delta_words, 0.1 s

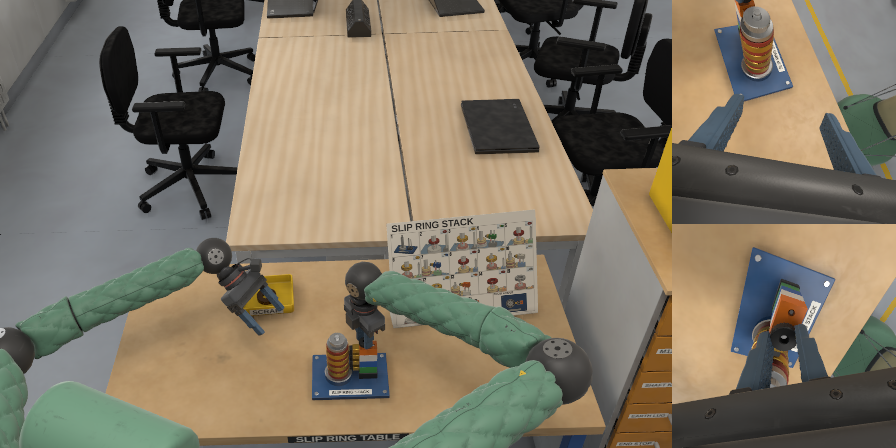R 35 1337 1114, 0 100 -1, 54 -1 -84, 24. L -201 1277 1137, 61 72 -34, -48 -1 -88, 80. Base. Camera 1490, -2 65 76, 100 3 0

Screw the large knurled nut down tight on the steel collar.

R away 1 ccw 1 close 24 L right 0
